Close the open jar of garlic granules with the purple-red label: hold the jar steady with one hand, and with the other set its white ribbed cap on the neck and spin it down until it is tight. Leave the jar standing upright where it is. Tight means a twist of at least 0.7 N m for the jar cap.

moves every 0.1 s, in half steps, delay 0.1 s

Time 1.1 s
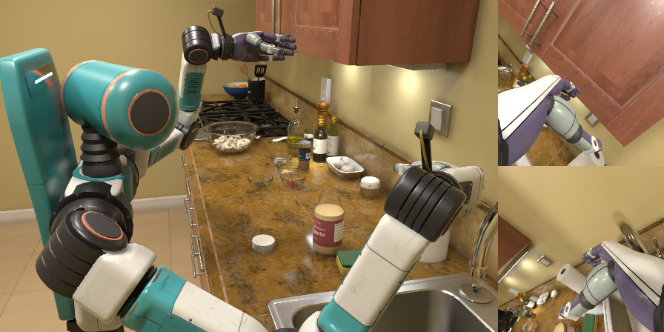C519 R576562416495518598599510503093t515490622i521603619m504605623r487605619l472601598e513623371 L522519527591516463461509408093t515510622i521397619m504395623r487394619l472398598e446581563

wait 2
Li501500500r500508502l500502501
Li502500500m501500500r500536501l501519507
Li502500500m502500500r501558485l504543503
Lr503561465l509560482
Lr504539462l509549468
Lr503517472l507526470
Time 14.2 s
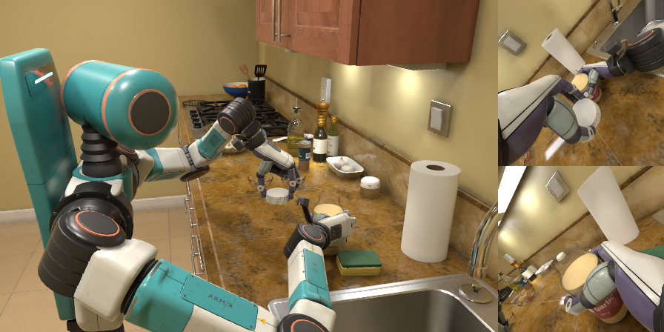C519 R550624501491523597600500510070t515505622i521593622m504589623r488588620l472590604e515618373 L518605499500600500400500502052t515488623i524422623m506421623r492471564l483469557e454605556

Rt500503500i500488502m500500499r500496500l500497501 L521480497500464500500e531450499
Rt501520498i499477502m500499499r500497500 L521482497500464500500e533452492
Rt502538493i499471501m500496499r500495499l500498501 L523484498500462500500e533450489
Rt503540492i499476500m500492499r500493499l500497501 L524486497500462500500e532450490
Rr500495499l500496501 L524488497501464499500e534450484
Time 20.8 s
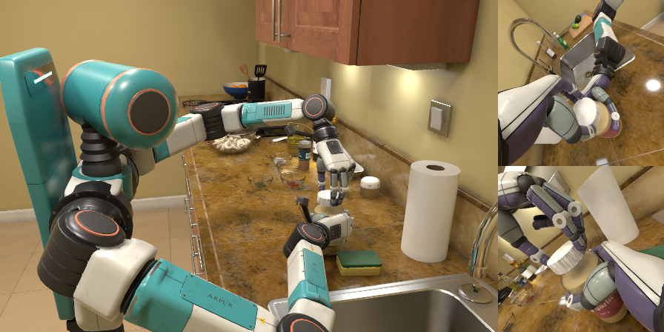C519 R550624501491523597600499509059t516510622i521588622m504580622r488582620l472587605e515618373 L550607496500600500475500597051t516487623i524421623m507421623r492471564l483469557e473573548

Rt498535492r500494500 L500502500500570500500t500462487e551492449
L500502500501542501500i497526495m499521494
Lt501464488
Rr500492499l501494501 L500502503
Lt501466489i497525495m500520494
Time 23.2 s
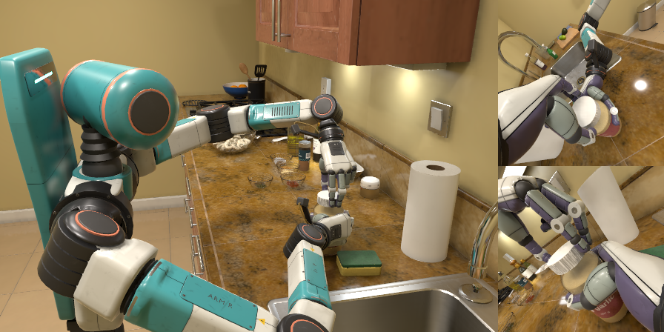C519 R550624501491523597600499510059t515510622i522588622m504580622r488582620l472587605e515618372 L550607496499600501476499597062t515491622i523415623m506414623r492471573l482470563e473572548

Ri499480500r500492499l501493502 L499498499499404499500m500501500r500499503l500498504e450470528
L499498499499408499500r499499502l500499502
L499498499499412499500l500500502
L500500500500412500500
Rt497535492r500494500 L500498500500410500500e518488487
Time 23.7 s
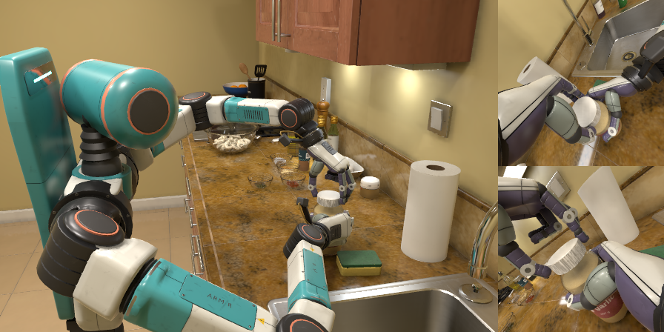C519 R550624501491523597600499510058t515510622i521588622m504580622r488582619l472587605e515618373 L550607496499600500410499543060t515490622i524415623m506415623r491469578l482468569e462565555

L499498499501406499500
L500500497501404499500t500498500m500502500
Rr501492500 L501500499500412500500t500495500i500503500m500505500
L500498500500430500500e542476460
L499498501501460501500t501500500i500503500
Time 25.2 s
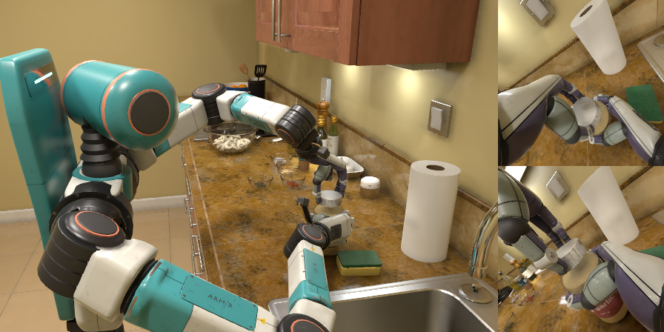C519 R550624501491523597600499510058t515510622i521588622m504580622r488582620l472587605e516618372 L550607496500600499417500445051t513486622i523420623m505421623r492471572l484470562e473558545

L500500500500528500500t505460486i499519498m500522494r500501496
L500500500500556500500t505462487i499518498r500501496l500499499
L500500500500580500500t503463487m501520494r500501496l500499499
L500500500500594500500t503464488i499517498r500500496l500499499
L500500500499594499500t502465489l500499499e459522532
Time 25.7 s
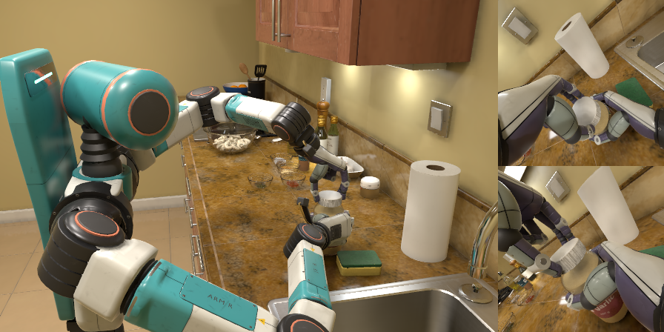C519 R550624501491523597600499510058t515510622i521588622m504580622r488582620l472587605e516618372 L549607496499600500402499479051t515486622i524419623m505421623r492472567l483470559e467562550

L500500500499592499500t502466489l500499499
L499500499499590499500m500520495r500499498
L499500499499588499500
L500500500499590499500e529540488
L500500500500598500500t502467490i498516499m499520495r499500498
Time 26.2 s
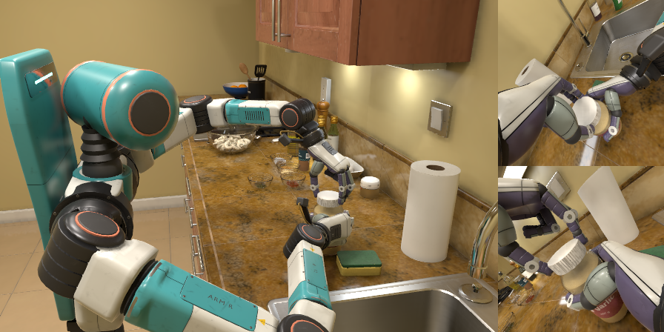C519 R550624501491523597600499510058t515510622i521588622m504580622r488582620l472587605e516618372 L550607496499600500420499560051t514486622i524419623m507420623r492471565l483469557e463569554

L499500499500602500500m499519495
L497500497500604500500t496467490i499517499
Rt496535492i501481500m500497500r500492499l501493502 L496500498500590500500t491464488i500520498m502519494
R500498500500500500500 L499498499500488500500t486462486i501523497m502519494
Lt482463486m503518494
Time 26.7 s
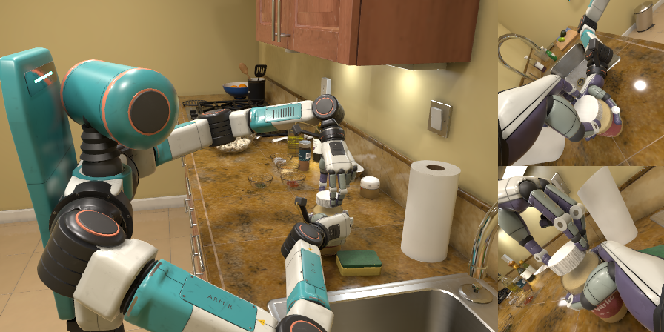C519 R549624501493523597600499508058t515510622i521587622m504580622r488582620l472587605e515619373 L551607496500600500494500600048t529484622i521418623m503424623r492471564l483469557e478576545

Rt495535492r500495500 L493498504t485461486i500521498
hold
R500498497
Rr500493499 Lt489461485
L499498501500510500500
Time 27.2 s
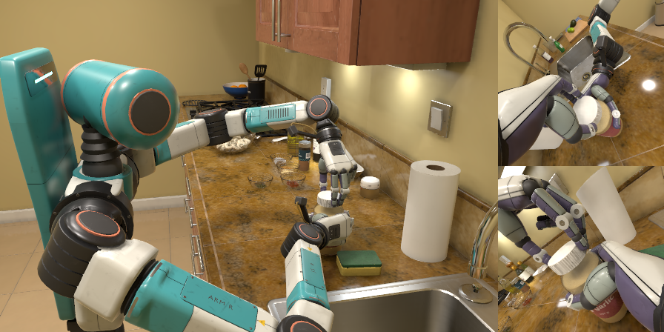C519 R550624501494524597600499506058t515510622i521587622m504580622r488582620l472586605e515619373 L550607496500600500473500596050t519485622i524419623m505422623r492471564l483469557e473576548

L500498500500516500500t489460484i499521497m501522493e509494492
Rr500495500l502493502 L499498499500520500500t488460484
L497498500500522500500
L499498499500518500500
Rt494535492r500493500
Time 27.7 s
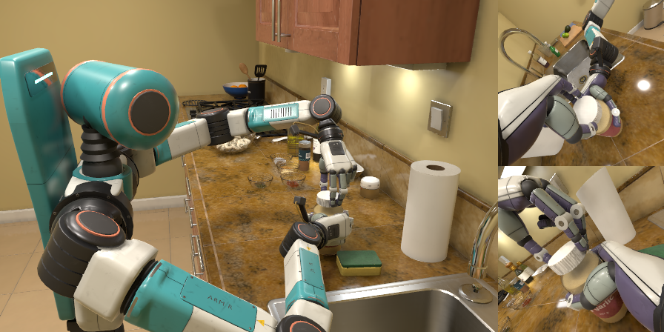C519 R550624501495524597600499505058t516510622i521586622m504580622r487582619l472586605e515619373 L550607496500600500482500598050t521485622i524418623m505422623r492471564l483469557e475575547

hold
hold
Rt496520497i500490501m500498500r500496500l501496501 Lt495477494i500512499m501512497r500500499
Rt500502500i500499500m500499500r500499500l500499500 Lt499498500i500501500m500501500r500500499
Rt500499500i501500500m500501500r500501500l500501500 Lt499500500i500499500m500499500r499500500
Ri500499500 Lt497501500r499500500
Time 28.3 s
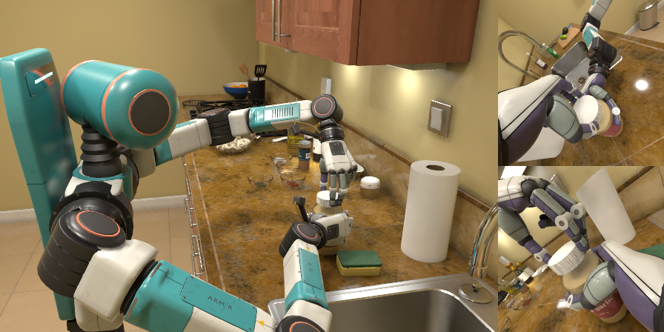C519 R549624501495524597600499506060t516509622i521589622m504580622r487582620l472587605e515619373 L550607496500600501485499599051t524485622i523417623m504422623r492471564l483469557e476575546

Rt499500500i500499500m500501500r500501500l500501500 Li500499500m501498500r500500499
Rt499500500i500500501m500502500r500501500 Lt498500500r500500499
Rt499497500i500503500m500505500r500505500l500504499 Lt498503500i500496500m500495500
Rt499493499i500505499m500510500r500510500l500507497 Lt495508500i500493500m501491500r500500504l500500506
Rt499489499i500505499m500513501r500511500l500508496 Lt493507499i500495500m501493500r500498509l500500509
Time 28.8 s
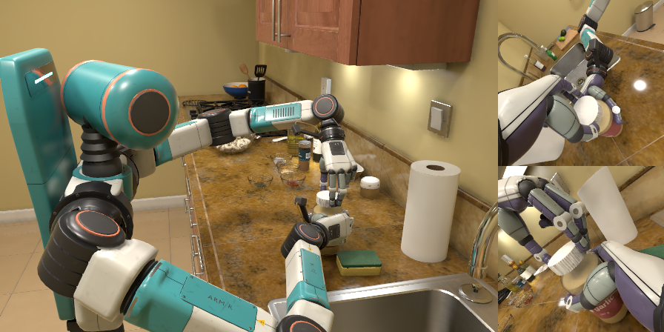C519 R549624501493523597600499508067t516506622i521593622m504583622r487585620l472589604e515619373 L550607496500600500487500599057t522489622i523415623m505419623r492471564l483469557e476575546

Rt500486498i500507498m500513500r500509500l500507496 Lt495502500i500499500m501497500l500501508
Rt500492499r500507500l500504498 Li500502500r500499505l500499507
Rt500499501i500502500m500504500l500501499 Lt499497500i500503500r500499504l500498504
Rt500504501i500498500 Ll500498504
Ri500497501 Lr499499503
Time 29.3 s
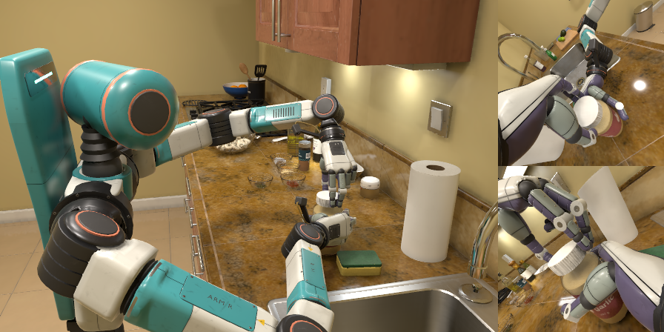C519 R549624501492523597600499508092t515492621i521601620m504599623r487599620l472598600e515618373 L550607496500600500487500599066t516493622i523412623m506412623r492470575l482469567e476575546

Rt500498500i500502499m500504500r500504500l500501500 L499492501t499504500i500496500m501497500
Rt500494500i500505499m500506500r501502501l500502499 L499478501t499507500i500493499m501493500l500500502
L494460500500498497500t500507500i500493499
Rr500503499l500503498 L487448498500494494500
L479444497499490490500t500502500
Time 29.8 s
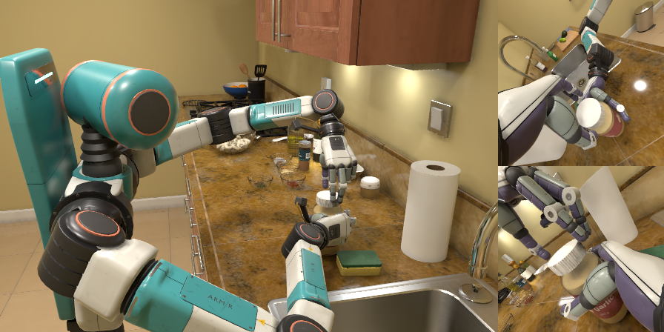C519 R549624501492523597600499508093t515491622i521603619m504604623r488602620l472599600e515618373 L550603496500600500487500599076t515498622i523407622m507407623r491469578l482468570e476574546

L470450497498484483500
R499498490r500501500 L459462496498478477500e435486547
R499492474 L448470496499476474500
R500484452 L437476492497478476500
R503478431 L430484490497480479500
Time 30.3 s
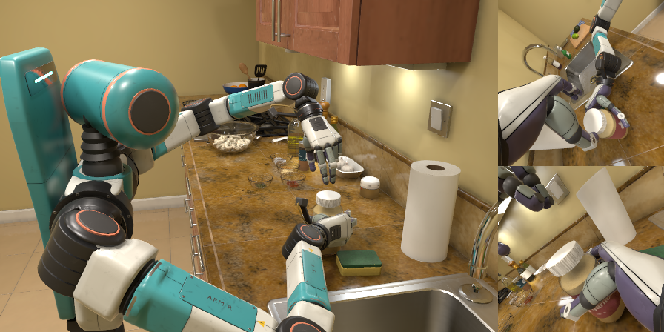C519 R549623499492523597600499508093t515490622i521604619m504605623r487606619l472602598e515618370 L541591495517598501471504596079t515499622i523405622m507406623r491469578l481468570e462570555

R503474417e492466419 L431490492497482481500
R502470412 L437496492499486484500
R503468417 L448500493499490490500
R503470428 L466500495499492493500
R502472445 L482500498
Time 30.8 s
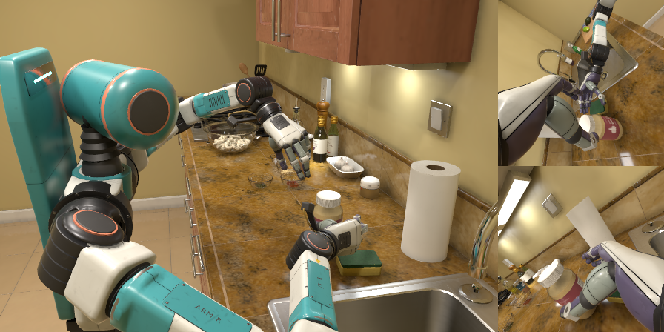C519 R550616477493523597600499508093t515490622i521604619m504605623r488606619l472602598e512610350 L525589493533594504458511590079t515499622i523405622m507406623r491469578l481468570e442571563

R501480465
R501490480
R502496493
hold
hold
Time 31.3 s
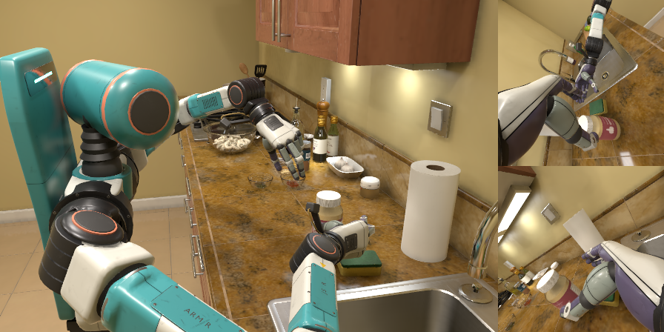C519 R551612468492523597600499508093t515490622i521604619m504605623r488606619l472602598e509605341 L523589493535594504456512589079t515499622i523405622m507406623r491469578l481468570e440572564

hold
hold
hold
hold
hold
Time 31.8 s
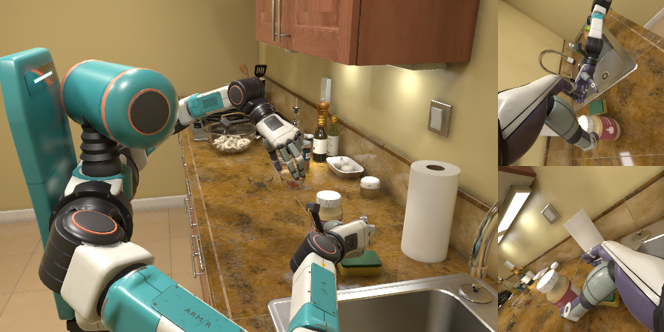C519 R551612468492523597600499508093t515490622i521604619m504605623r488606619l472602598e509605342 L523589493534594504456512589079t515499622i523405622m507406623r491469578l481468570e440572564

R499498499
hold
hold
hold
hold
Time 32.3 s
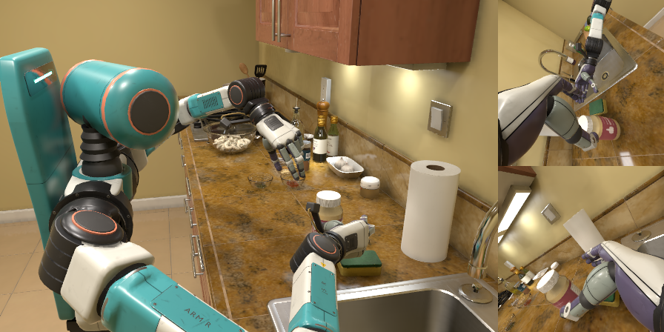C519 R551612468492523597600499508093t515490622i521604619m504605623r488606619l472602598e509605342 L523589493534594504456512589079t515499622i523405622m507406623r491469578l481468570e440572564

done
